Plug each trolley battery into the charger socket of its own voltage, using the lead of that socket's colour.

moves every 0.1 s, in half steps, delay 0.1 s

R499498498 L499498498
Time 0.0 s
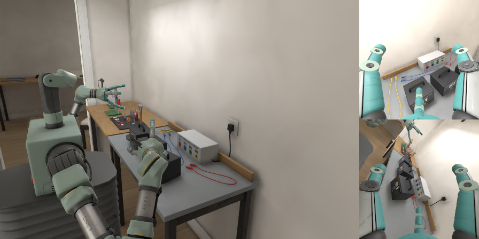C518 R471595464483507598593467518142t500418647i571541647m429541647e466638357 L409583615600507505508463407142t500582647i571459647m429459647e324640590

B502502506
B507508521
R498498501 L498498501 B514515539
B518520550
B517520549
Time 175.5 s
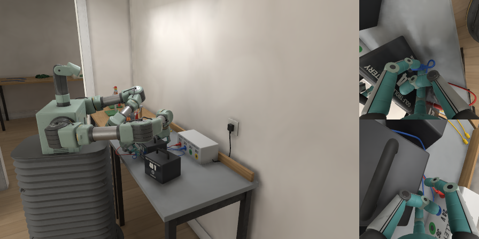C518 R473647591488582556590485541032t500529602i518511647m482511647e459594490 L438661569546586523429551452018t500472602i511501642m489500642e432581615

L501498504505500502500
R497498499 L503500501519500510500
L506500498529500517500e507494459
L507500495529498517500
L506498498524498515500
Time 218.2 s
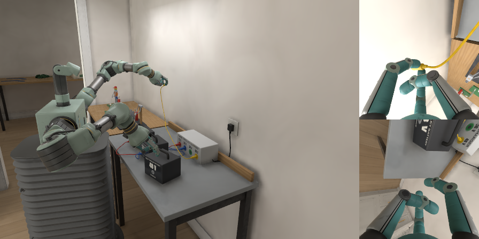C518 R473618485553582521576443531031t500528602i518511647m482511646e408582411 L473572668554552566467585459018t500472602i511501642m489500643e379547663

L513396392512516487500
L516402388512516487500e520454436
L518410383511518490500e524460434
L520416381509520490500e527462433
L523424378508520493500e529466431
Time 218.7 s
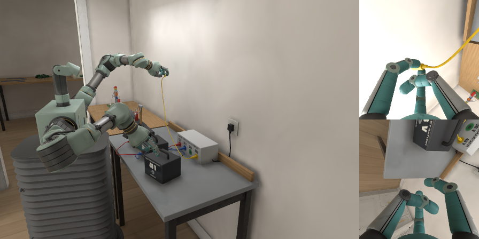C518 R472618485553582521576443531031t500528602i518511647m482511646e408583411 L477552647564542564471591470018t500472602i511501642m489500643e381537651

L521434380504520494500
L519448398502518495500
L513462421503514497500
L507476453
hold
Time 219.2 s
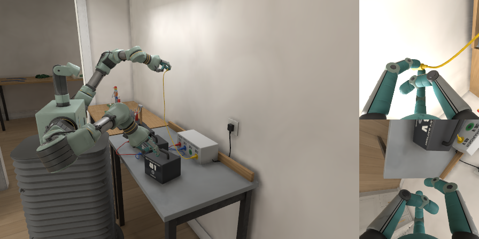C518 R473618485553582521576443531031t500528602i518511647m482511646e408583411 L481541626573538557470593477018t500472602i511501642m489500643e385531639

hold
hold
hold
hold
hold
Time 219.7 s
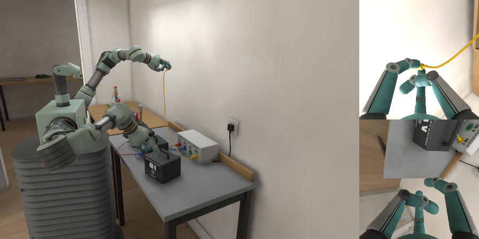C518 R473618485553582521576443531031t500528602i518511647m482511646e408583412 L482541625573537557470593477018t500472602i511501642m489500643e386530637

hold
hold
L495500504
hold
hold
hold
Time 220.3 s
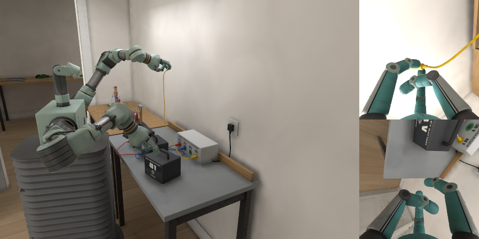C518 R473618485553582521576443531031t500528602i518511647m482511646e408583411 L481541624573537557470593477018t500472602i511501642m489500643e386530637

L497496503
hold
hold
B501497500
B503489500
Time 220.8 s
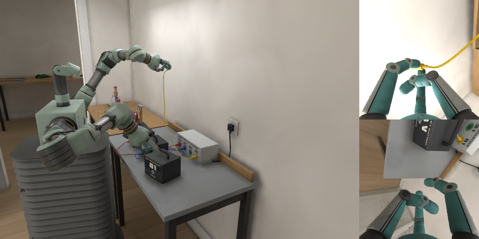C518 R473618485553582521576443531031t500528602i518511647m482511646e408583411 L481541625573537557470593477018t500472602i511501642m489500643e386530637

B507477501
B511464501
B514454501
B516446501
B518441502
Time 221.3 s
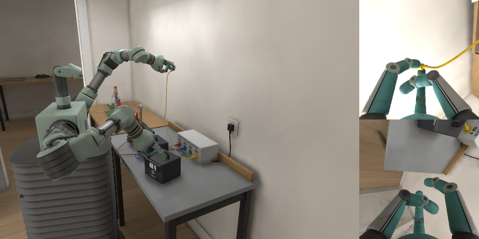C518 R481618470553582521576443531031t500528602i518511647m482511646e415583399 L490541610573537557470593477018t500472602i511501642m489500643e393530625

B519440502
B518441502
B517445502
B515451502
B512460501
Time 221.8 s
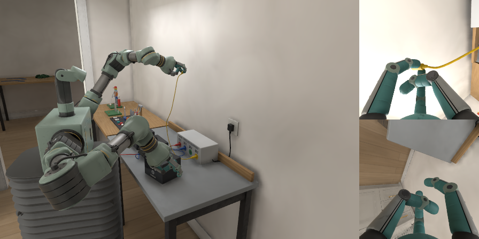C518 R498619443553582522576443531031t500528602i518511647m482511646e432583371 L505541583573537558470593477018t500472602i511501642m489500643e408530597

B509470500
B505482500
hold
hold
hold
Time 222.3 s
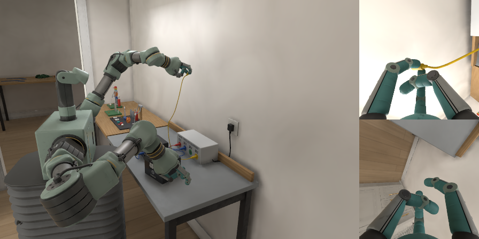C518 R503618433553582522576443532031t500528602i518511647m482511646e440582359 L510541573573537558471593477018t500472602i511501642m489500643e414530586

hold
hold
hold
hold
hold
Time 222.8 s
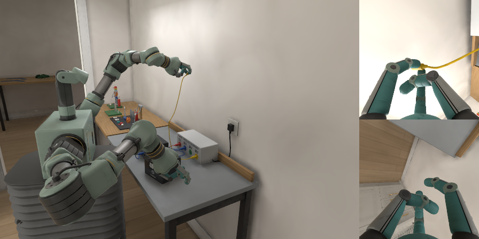C518 R503619433553582522576443531031t500528602i518511647m482511646e439583359 L511541573573537558470593477018t500472602i511501642m489500643e415530585

hold
L495498504
hold
hold
hold
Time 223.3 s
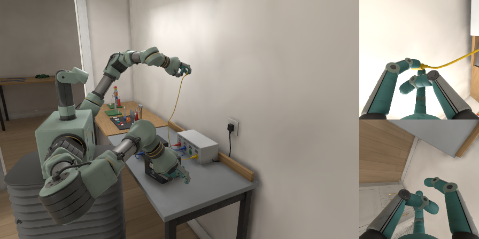C518 R503618433553582522576443532031t500528602i518511647m482511646e439583359 L510541573573537558471593477018t500472602i511501642m489500643e414530585

hold
hold
L488484491498498501500
L481468475498496501500
L468442450497494503500
L454422429495490504500
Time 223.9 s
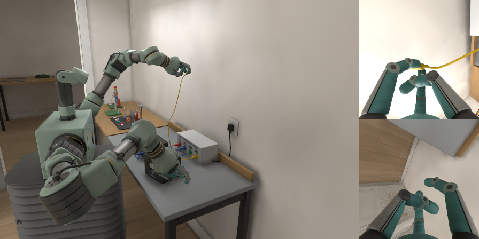C518 R503618434553582522576443532031t500528602i518511647m482511646e439583359 L509539572572538558470593476018t500472602i511501642m489500643e414529584

L440410415494488506500
L427412407492484507500
L411432408489480510500
L395460418482476515500
L381496432477474519500
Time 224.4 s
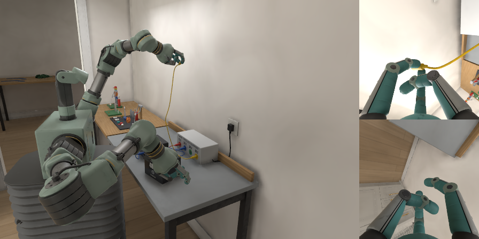C518 R503618433553582522576443531031t500528602i518511647m482511646e439583359 L498525557565543562469590470018t500472602i511501642m489500643e409519565

L373528445473472520500e454476453
L373556458472470523500
L377574465472470523500
L388592471471472521500
L398606476474474517500
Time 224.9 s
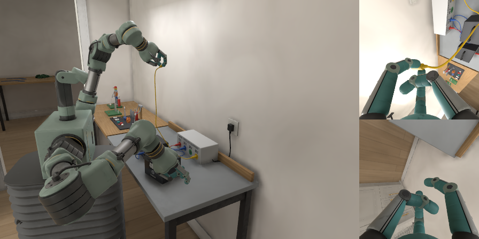C518 R503618433553582522576443532031t500528602i518511647m482511646e439582359 L475530546547561564465579450018t500472602i511501642m489500643e399514556

L414620484477478514500
L428630489481482513500e536522561
L442638493481484511500
L452644496482484510500
L459646497482486509500
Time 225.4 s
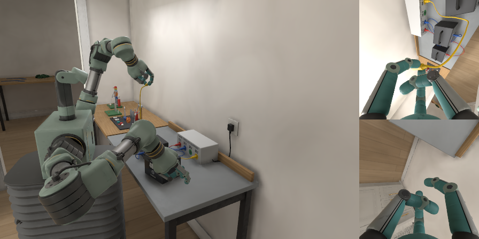C518 R503618433553582522576443532031t500528602i518511647m482511646e439582359 L459554542532574560466568434018t500472602i511501642m489500643e401516565

L461646497484486508500
L465646496484486508500e610580555
L466648495484486508500
L470648494485488505500
L474648492487492505500
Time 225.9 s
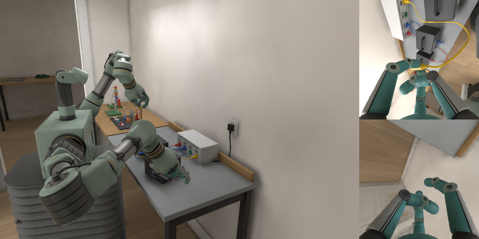C518 R503618433553582522576443532031t500528602i518511647m482511646e439583359 L452583540522581554469558425018t500472602i511501642m489500643e420528576

L478650491489494504500
L479650488489496504500
L483648487491496503500e605626497
L485640486491498503500
L488618489492498503500
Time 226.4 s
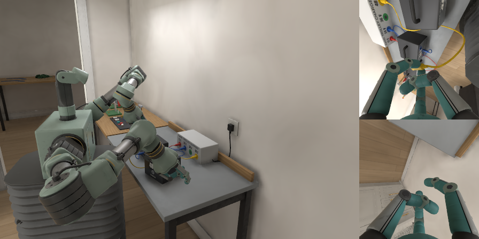C518 R503618433553582522576443532031t500528602i518511647m482511646e439583359 L448612538518585549471552420018t500472602i511501642m489500643e441549578

L491590493
L492556496
L495528498
L496510499498500501500
hold
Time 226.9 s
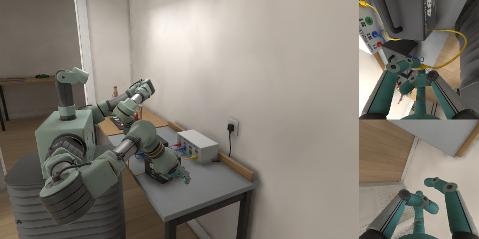C518 R503618433553582522576443532031t500528602i518511647m482511646e439582359 L447629536516587546471549418018t500472602i511501642m489500643e451564576

hold
hold
hold
hold
R496500518501498502500 L497506492
R493502541500496506500 L496516482500504500500
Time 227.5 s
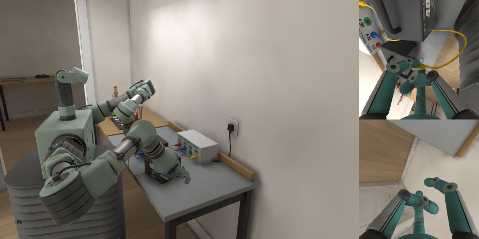C518 R503618433553582522576443532031t500528602i518511647m482511646e439582359 L447630536516587546471549418018t500472603i511501642m489500643e451565576

R490508575500492513500 L494532464500508500500
R490514603502490516500 L494546447499512498500
R487518625501486521500 L497556431499516498500
R485520639502486523500 L503560418500518500500
R485520643502484523500 L514556412500526500500e535544407
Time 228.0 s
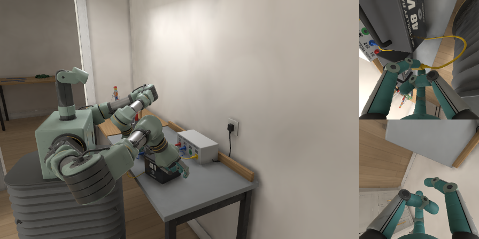C518 R502621450544586525579450536031t500528602i518511647m482511646e449576367 L447637528519587545466549420018t500472602i511501642m489500643e456569567

R483520646504484522500 L526548412498532501500
R484520648504484522500e588470618 L537542419497538499500
R484522648504484522500 L544536432497540499500
R484522648502484523500 L544528457499538498500
R484522648502484525500 L541520484500536500500
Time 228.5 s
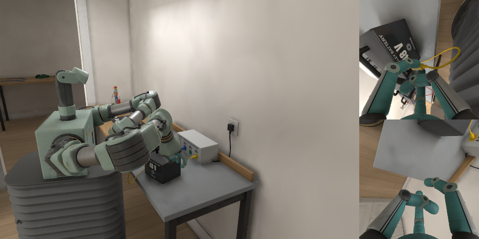C518 R499626477527592530581462544031t500528602i518511647m482511646e467568389 L453647512528587540449549429018t500472603i511501642m489500643e461575551

R484520648502484525500 L532512506500528500500
R484520648504486524500 L524506515498522501500
R484520648504486522500
R483522646504486522500
R483522646504484522500
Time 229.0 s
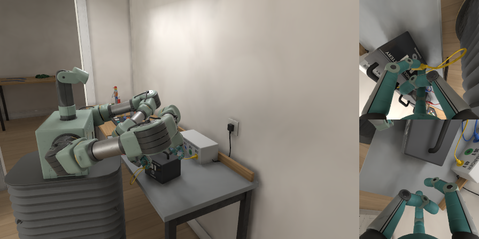C518 R496630506509594533582475551031t500528602i518511647m482511646e480569414 L459649512534588534438548438018t500472602i511501642m489500643e461575553

R483522646502484523500 L498498501499502498500
R484520648502484523500
R483520644504484522500
R484528624503488520500
R488538598503490516500
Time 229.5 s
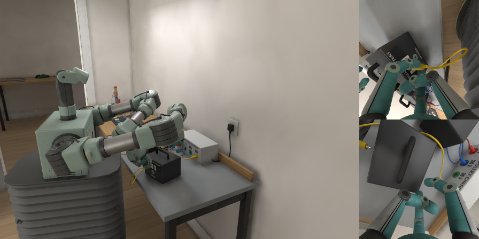C518 R493635533491594534579486560031t500528602i518511647m482511646e485575442 L459649512535588534438548438018t500472603i511501642m489500643e461575554

R491546560
R493548528
R494548506
R493544498
R495530498
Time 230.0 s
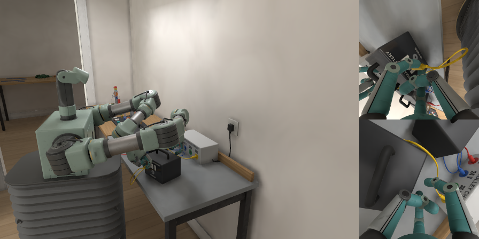C518 R491644543484593534578490562031t500528602i518511647m482511646e486583454 L459649512535588534438548438018t500472602i511501642m489500643e461575554

R495516498
hold
R497500499
hold
hold
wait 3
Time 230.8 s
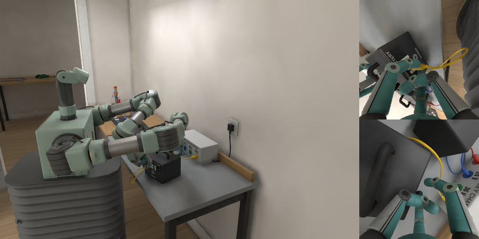C518 R491647543485593534578490562031t500528602i518511647m482511646e487586454 L459649512535588534438548438018t500472602i511501642m489500643e461575554

L499496498
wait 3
L498498501
hold
hold
L498514501502498499500
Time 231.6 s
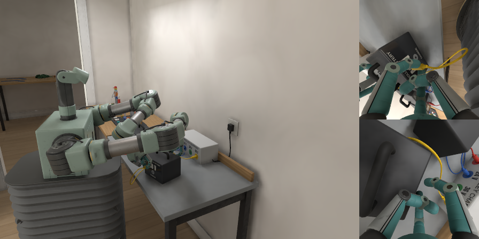C518 R491647543485593534578490562031t500528602i518511647m482511646e487586454 L459649512535588534438548438018t500472602i511501642m489500643e460574554

L500528500
L500548500
L501556502501498497500
L502552506501498497500
L503540508
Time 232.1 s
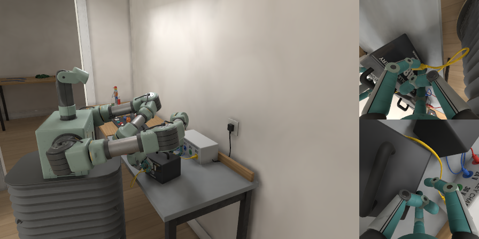C518 R491647543485593534578490562031t500528602i518511647m482511646e487586454 L460655512535587535439549438018t500472602i511501642m489500643e462579552

L502524506
L501512504502500499500
hold
hold
hold
